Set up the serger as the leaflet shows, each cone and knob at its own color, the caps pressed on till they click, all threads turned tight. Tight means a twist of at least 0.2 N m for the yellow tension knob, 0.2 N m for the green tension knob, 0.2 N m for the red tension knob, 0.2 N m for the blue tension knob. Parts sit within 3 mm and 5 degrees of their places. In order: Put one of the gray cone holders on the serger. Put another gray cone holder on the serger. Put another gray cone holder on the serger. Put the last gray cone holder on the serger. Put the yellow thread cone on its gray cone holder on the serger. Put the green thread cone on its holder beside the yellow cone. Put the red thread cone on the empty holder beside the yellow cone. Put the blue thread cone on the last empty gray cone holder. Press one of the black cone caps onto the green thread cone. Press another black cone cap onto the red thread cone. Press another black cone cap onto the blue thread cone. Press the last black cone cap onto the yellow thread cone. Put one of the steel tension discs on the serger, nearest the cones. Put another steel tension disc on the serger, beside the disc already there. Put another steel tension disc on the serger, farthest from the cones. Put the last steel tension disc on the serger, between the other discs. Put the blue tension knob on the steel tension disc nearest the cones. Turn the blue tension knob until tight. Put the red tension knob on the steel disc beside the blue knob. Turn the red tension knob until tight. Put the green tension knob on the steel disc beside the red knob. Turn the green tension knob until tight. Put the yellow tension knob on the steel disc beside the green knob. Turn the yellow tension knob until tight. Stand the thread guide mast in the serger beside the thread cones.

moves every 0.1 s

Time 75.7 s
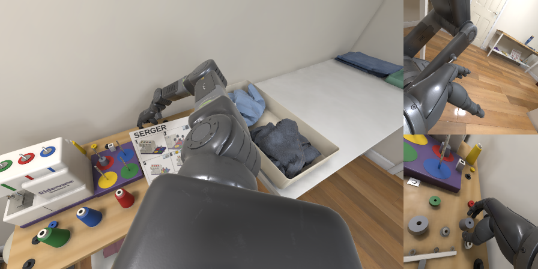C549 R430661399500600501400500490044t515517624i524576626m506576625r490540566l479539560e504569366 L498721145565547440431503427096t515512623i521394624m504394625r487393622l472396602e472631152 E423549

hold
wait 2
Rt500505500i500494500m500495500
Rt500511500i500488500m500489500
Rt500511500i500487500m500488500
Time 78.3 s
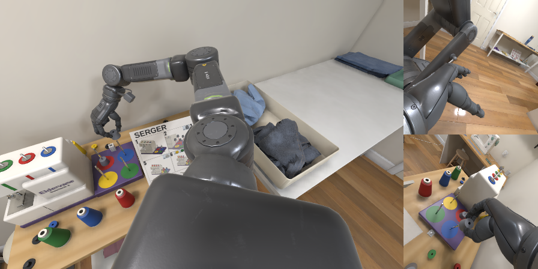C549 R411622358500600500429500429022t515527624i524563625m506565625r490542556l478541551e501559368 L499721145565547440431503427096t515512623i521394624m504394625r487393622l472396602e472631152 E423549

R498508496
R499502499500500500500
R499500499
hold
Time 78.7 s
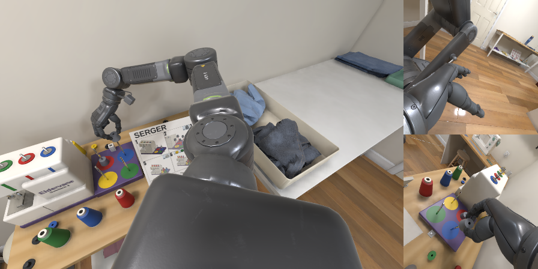C549 R411623357500600500430500429022t515527624i524563625m506565625r490542556l478541551e500559367 L499721145565547440431503427096t515512623i521394624m504394625r487393622l472396602e472631152 E423549

hold
hold
hold
R498500499499500499500
R497501498
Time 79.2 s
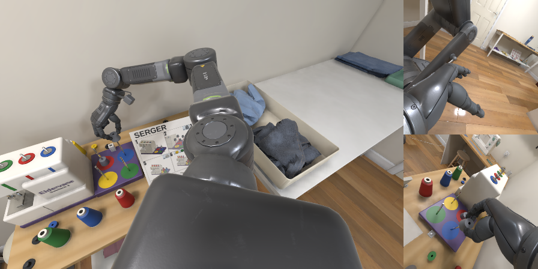C549 R410623357500600499430499429022t515527624i524563625m506565625r490542556l478541551e499559367 L499721145565547440431503427096t515512623i521394624m504394625r487393622l472396602e472631152 E423549

R497503497499500499500
R498504498
R499506499t504527490r500501499l500501500
R499507500
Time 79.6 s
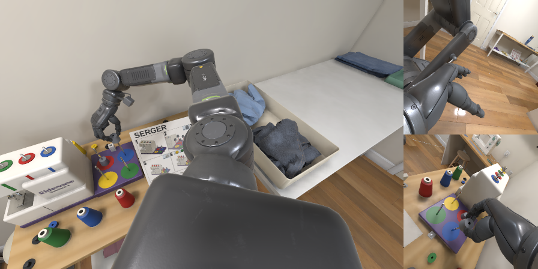C549 R410626356501600498430499429022t515527624i524563625m506565625r490542556l478541551e498560367 L499721145565547440431503427096t515512623i521394624m504394625r487393622l472396602e472631152 E423549

R499510499
R499515499
R499528499
R499540499
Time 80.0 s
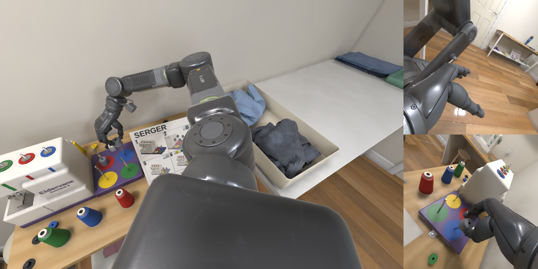C549 R410634357501600498430499429022t515527624i524563625m506564625r490543556l478542551e497562367 L498721145565547440431503427096t515512623i521394624m504394625r487393622l472396602e472631152 E423549

R499547499
R499546499
R499536499e489512496
R499524499500500500500
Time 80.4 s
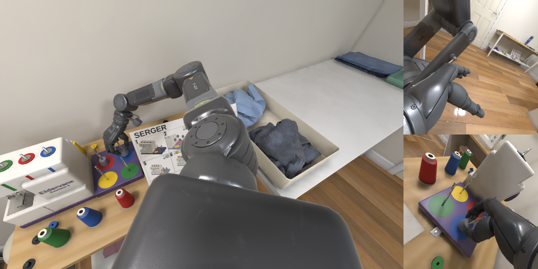C549 R410651356501600498430499429022t516527624i524563625m506564625r490543556l478542551e493569365 L499721145565547440431503427096t515512623i521394624m504394625r487393622l472396602e472631152 E423549

R499513499
R500508499
hold
R499501499
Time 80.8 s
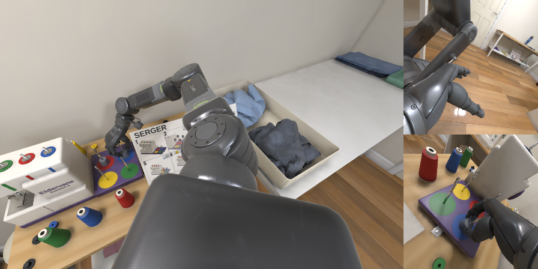C549 R410654356501600498430499429022t516527624i524563625m506564625r490543556l478542551e491570365 L498721145565547440431503427096t515512623i521394624m504394625r487393622l472396602e472631152 E423549

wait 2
R499500499500501500500t501514496i499493498m500494497
R499500499500502500500t500501500i500500501m500499500
R499499499500501500500t500499500i500501500m500501500
R499500499500499500500t500499500i500502500m500502500
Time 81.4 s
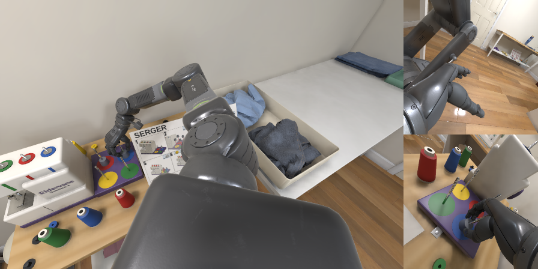C549 R410654356501600498428499430025t515525624i525564626m507565625r490543556l478542551e491570365 L499721145565547440431503427096t515512623i521394624m504394625r487393622l472396602e472631152 E423549

Rt500499500i500502500m500502500
R499500499500501500500t500498500i500503500m500503500
R499499499500501500500t500493500i500509500m500508500r500499504l501498502
R500497500501499500500t500491500i499510500m500509500r500499503l500499503
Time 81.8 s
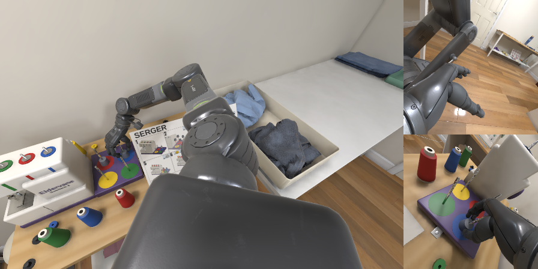C549 R410654356501600498428499430033t515522624i525569626m507570625r490542556l478541551e491570365 L499721145565547440431503427096t515512623i521394624m504394625r487393622l472396602e472631152 E423549

R500488500t500494500i499507499r500498507l501498506
R499476500t500499500r500499504l500500504
R499459499l500500502
R500446500i500501500r500500502l500500502
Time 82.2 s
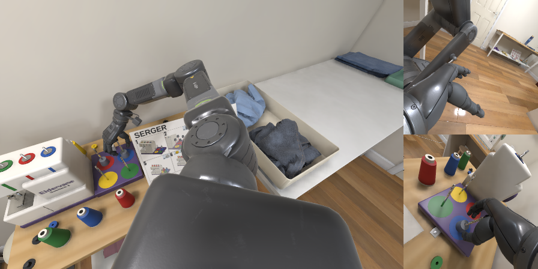C549 R410646356500600498430499429044t515517624i524576625m507576625r490541562l478540557e494567366 L499721145565547440431503427096t515512623i521394624m504394625r487393622l472396602e472631152 E423549

R503440503500504500500
R508445508500508499500r500500502
R518461517499514499500r500500502l501500501
R526477526499519500500
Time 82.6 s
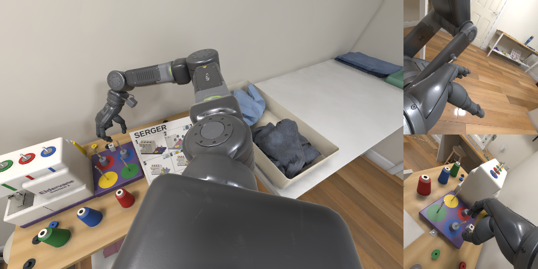C549 R413625360501600498423499436044t515517624i524576625m507576625r490541565l478540558e503560368 L499721145565547440431503427096t515512623i521394624m504394625r487393622l472396602e472631152 E423549

R530490530500521500500
R529495529500522500500l500499501
R527498526500522500500
R526500525500522500500
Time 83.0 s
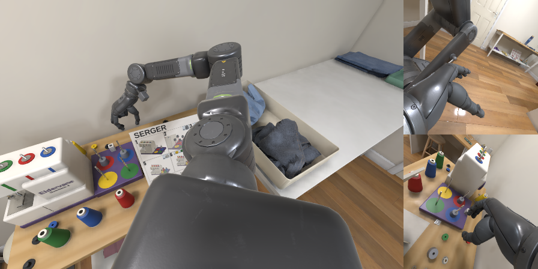C549 R425622371500600498408499462044t515517624i524576625m507576625r490541566l479539560e518555367 L498721145565547440431503427096t515512623i521394624m504394625r487393622l472396602e471631152 E423549

R524500524501521499500
R523500524501521499500
R522500524500521500500e524493495
R522500522500521500500e524494493
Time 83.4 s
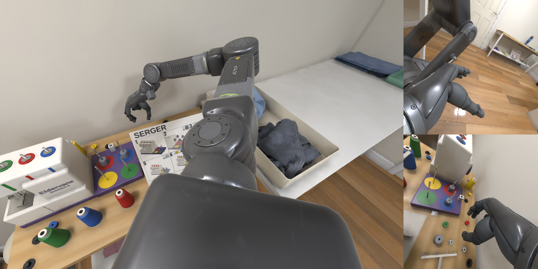C549 R435623381500600499401499489044t515517624i524576625m507576625r490541566l479539560e528551365 L498721145565547440431503427096t515512623i521394624m504394625r487393622l472396602e471631152 E423549

R522500523500522500500e522495493
R522500522501521499500
R522500522501521499500
R521500521500521500500
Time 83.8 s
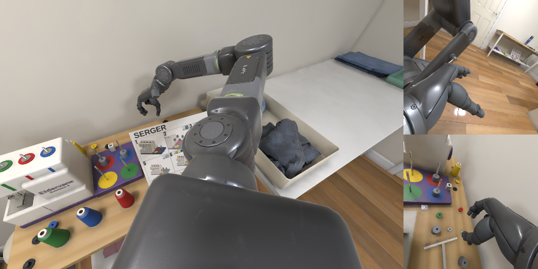C549 R444623390500600499402500519044t515517624i524576625m507576625r490541566l479539560e536549362 L498721145565547440431503427096t515512623i521394624m504394625r487393622l472396602e471631152 E423549

R521499522500522500500
R522500522500522500500
R522500522501521499500
R522502522501521499500
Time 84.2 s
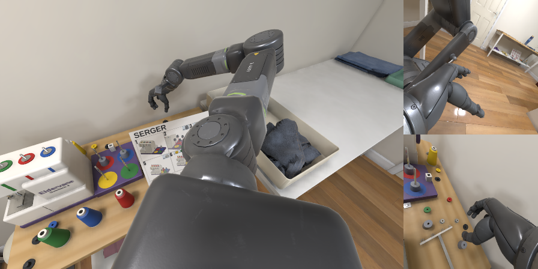C549 R453623399499600499411500546044t515517624i524576625m507576625r490541566l479539560e541546360 L498721145565547440431503427096t515512623i521394624m504394625r487393622l472396602e471631152 E423549

R521505522500521500500
R521511522500522500500
R519517521500522500500
R517524518500522499500
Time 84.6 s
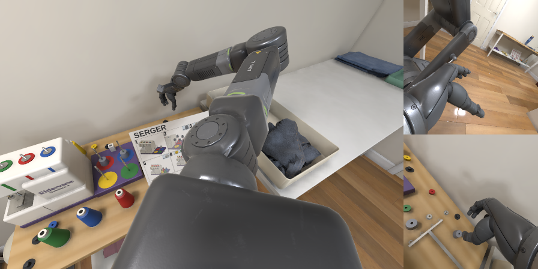C549 R461627408499600500429500570044t515517624i524576625m507576625r490541566l479539560e542544359 L498721145565547440431503427096t515512623i521394624m504394625r487393622l472396602e471631152 E423549

R514530514500521499500
R511535511501521499500
R507542507501522500500
R504545505501521500500
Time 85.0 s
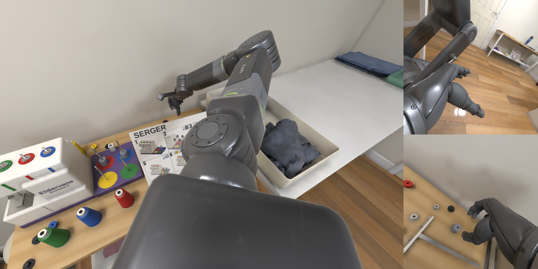C549 R467641413500600500451500587044t515517624i524576625m507576625r490541566l479539560e536548362 L498721145565547440431503427096t515512623i521394624m504394625r487393622l472396602e471631152 E423549

R502539503500515500500
R500528501500509500500
R500514500
R499505499
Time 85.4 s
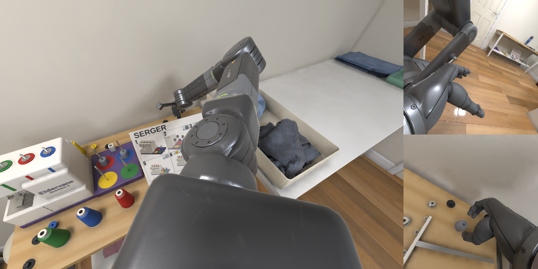C549 R467654413500600500465500594044t515517624i524576625m507576625r490541566l479539560e529553364 L498721145565547440431503427096t515512623i521394624m504394625r487393622l472396602e471631152 E423549

hold
R499499499
hold
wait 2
R498510499500501499500
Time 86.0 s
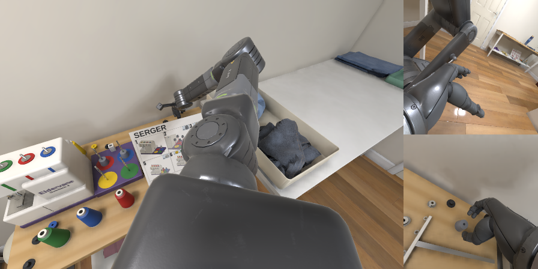C549 R467654414500600500465500594044t515517624i524576625m507576625r490541566l479539560e529553365 L498721145565547440431503427096t515512623i521394624m504394625r487393622l472396602e471631152 E423549

R498520499
R497521499
R498513500
hold
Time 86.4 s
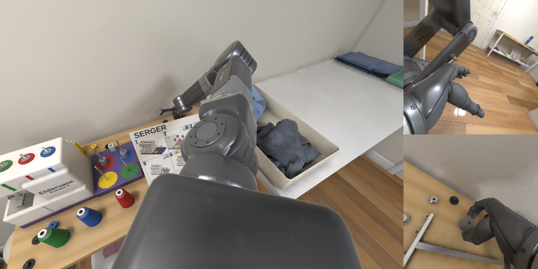C549 R467661413501600500466501594044t515517624i524576625m507576625r490541566l479539560e524556366 L498721145565547440431503427096t515512623i521394624m504394625r487393622l472396602e471631152 E423549

hold
hold
hold
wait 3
Rt500506500i500495500m500494500
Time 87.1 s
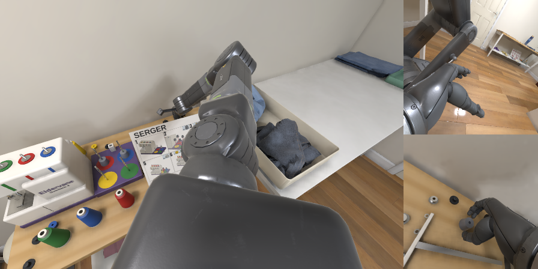C549 R467661413500600500466500594044t515517624i524576625m507576625r490541566l479539560e523556366 L498721145565547440431503427096t515512623i521394624m504394625r487393622l472396602e471631152 E423549

Rt500511500i500489500m500489500
Rt500512500i500489500m500488500
Rt500510500i500490500m500494500
Rt500498500i500498500m500500499
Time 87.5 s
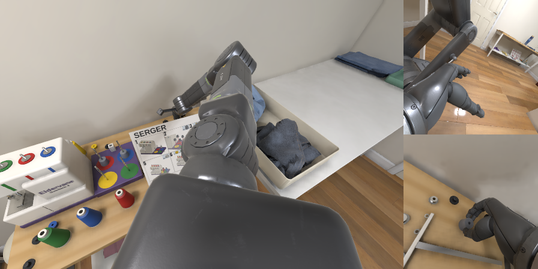C549 R467661413500600500466500594025t515526625i524566626m507566626r490541566l479539560e523556366 L498721145565547440431503427096t515512623i521394624m504394625r487393622l472396602e471631152 E423549

Rt500509497i499497498m499495497r500500499l500501499
Rt502520493i498492497m499489496r500500497l501500497
Rt502522494l501500497
R499494499t501519495i499491498m500491497r500500497l501500497
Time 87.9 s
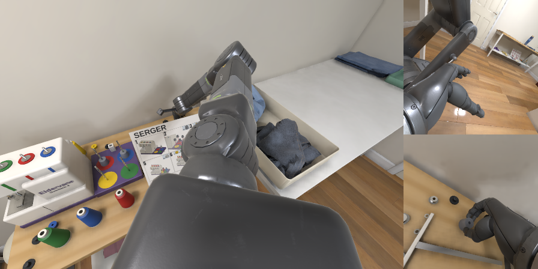C549 R467661413501600500466500594023t516528624i523566625m506565625r490541563l479539557e523556366 L498721145565547440431503427096t515512623i521394624m504394625r487393622l472396602e471631152 E423549

R499484499t501519494m500490496r500500497l501500497
R495469495i499490497
R491456488t501520494r500500497l500500498
R483451478i499489497m500489496l500500498e525490493
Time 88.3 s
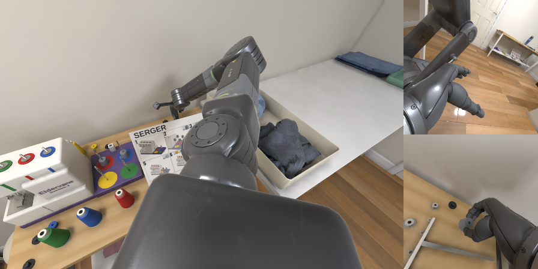C549 R465649411500600500466500594023t516528624i524566625m506565625r491540559l479539554e529552364 L498721145565547440431503427096t515512623i521394624m504394625r487393622l472396602e471631152 E423549

R477454469t501522493i498489497m500488496r499501497e519496494
R471461462500500500500t502525491i498488496m500487495l500501498
R468467458t502526491i498487496
R465473456r500501499l500501499
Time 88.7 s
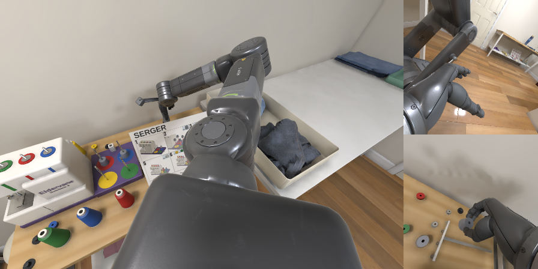C549 R454634396500600500466500594022t516528624i524565625m507565625r490541557l479540552e534551363 L498721145565547440431503427096t515512623i521394624m504394625r487393622l472396602e471631152 E423549

R464477454r500501499l500501499
R465481453500498500500
R464483452500494500500
R463485452500489500500t502526490r500501499l500501500
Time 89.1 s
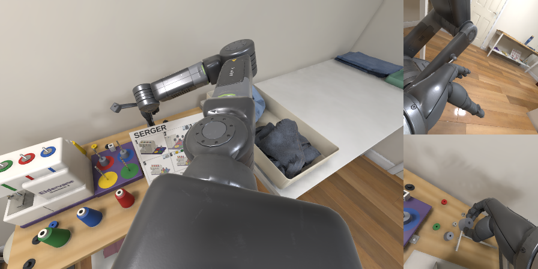C549 R440627378500600501461500592022t516528624i524565625m507565625r490542556l478541551e526553365 L498721145565547440431503427096t515512623i521394624m504394625r487393622l472396602e471631152 E423549

R463487452500487500500
R463488451499485500500
R463489451499484500500
R463489451500483500500
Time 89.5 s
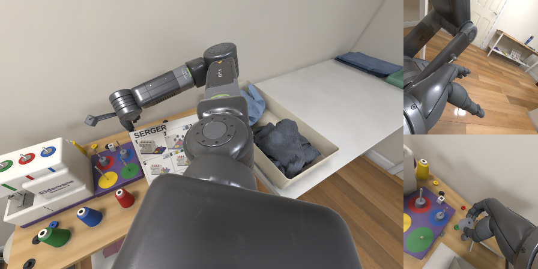C549 R426622359500600500443500582022t516528624i524565625m507565625r490543556l478542551e514556367 L498721145565547440431503427096t515512623i521394624m504394625r487393622l472396602e471631152 E423549

R463490451500483500500
R463491451500483500500e458503499
R463493451500484500500
R462495451500485500500
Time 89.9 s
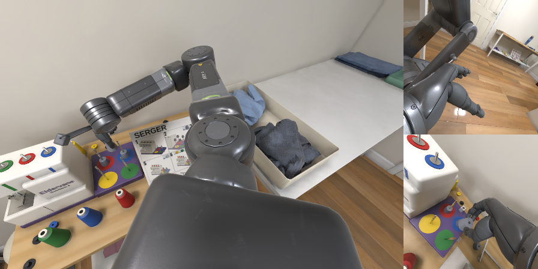C549 R412619340500600501426500568022t516528624i524565625m507565625r490543556l478542551e498558367 L498721145565547440431503427096t515512623i521394624m504394625r487393622l472396602e471631153 E423549

R463500450499486500500
R469506459499489500500
R480512474500493500500
R491513488
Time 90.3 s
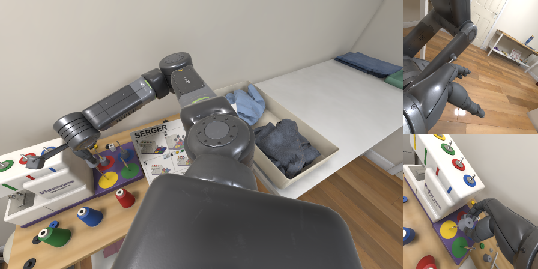C549 R402622327500600500418500557022t516528624i524565625m507565625r490543556l478542551e483562364 L499721145565547440431503427096t515512623i521394624m504394625r487393622l472396602e472631153 E423549

R497508496
hold
hold
hold
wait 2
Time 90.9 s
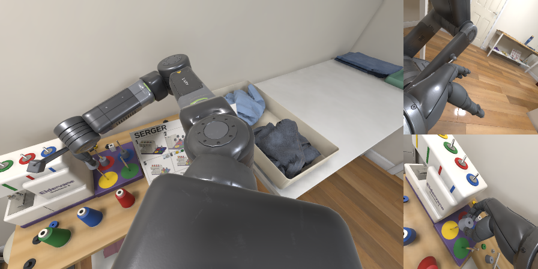C549 R402623326500600500418500557022t516528624i524565625m507565625r490543556l478542551e481563363 L499721145565547440431503427096t515512623i521394624m504394625r487393622l472396602e471631153 E423549

hold
hold
hold
R500500500
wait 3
R499500500501500500500
R499501501503500500500e496497499
R499503500
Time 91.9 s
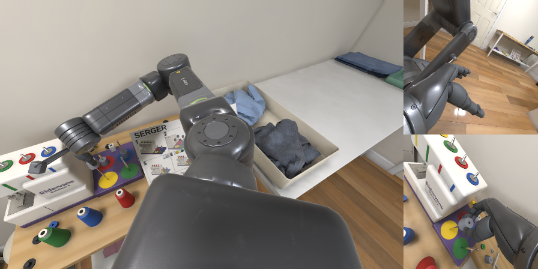C549 R402624326500600502418499557022t516528624i524565625m507565625r490543556l478542551e481562363 L499721145565547440431503427096t515512623i521394624m504394625r487393622l472396602e471631153 E423549

R499504500
R499506499
R499508500
R499511500
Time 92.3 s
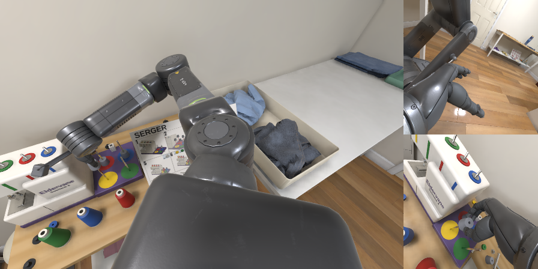C549 R402627326500600503418499557022t516528624i524565625m507565625r490543556l478542551e480563363 L499721145565547440431503427096t515512623i521394624m504394625r487393622l472396602e472631152 E423549

R499515500
R500527499
R500540499
R500548500
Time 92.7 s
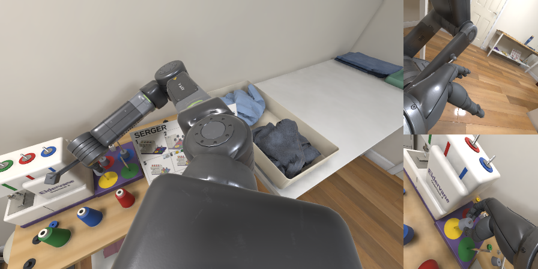C549 R402639326500600503418499557022t516528624i524565625m507565625r490543556l478542551e479567362 L499721145565547440431503427096t515512623i521394624m504394625r487393622l472396602e472631152 E423549

R499547500e493518494
R499537500e494513495
R500525499
R500513500
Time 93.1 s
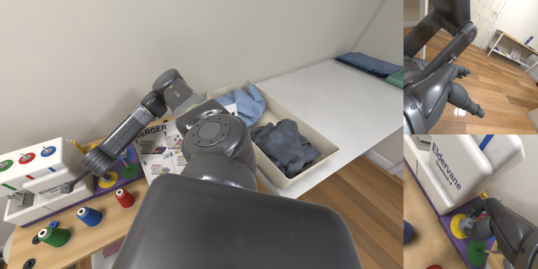C549 R402652326500600503418499557022t516528624i524565625m507565625r490543556l478542551e477573360 L499721145565547440431503427096t515512623i521394624m504394625r487393622l472396602e472631152 E423549

R500508500
R499503500
hold
hold
Rt501519494i498490497m499490496
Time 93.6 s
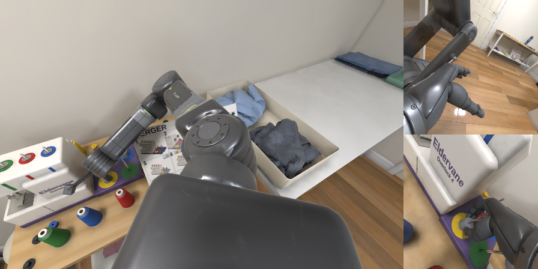C549 R402653326500600503418498557022t516528624i524565625m507565625r490543556l478542551e476574359 L499721145565547440431503427096t515512623i521394624m504394625r487393622l472396602e472631152 E423549

R500500500500501500500t500507499i499496499m500496499
Rt500499500i500501500m500501500
R500500500500500500500t500499500
Rt500499500i500502500m500502500
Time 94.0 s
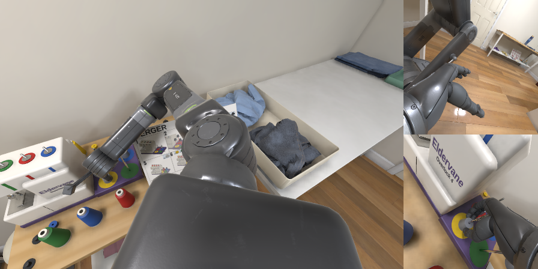C549 R402653326500600503418498558026t516526624i524567625m507567626r490543556l478542551e476574359 L499721145565547440431503427096t515512623i521394624m504394625r487393622l472396602e472631152 E423549

R500500500500500499500t500498500i500502500m500502500
Rt500495500i500506500m500506500r500499501l500499501
R499498500500499500500t500491500i500511500m500509500r500497503l500500503
R499489500t500493500i500507500r500498506l500499504
